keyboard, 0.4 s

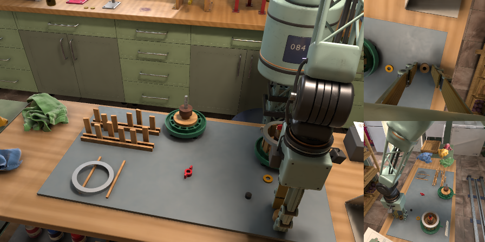R 253 650 454, 0 100 1, -17 1 -99, 53. Camera 687, 1 62 78, 100 -1 0

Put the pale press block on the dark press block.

> f1 x28
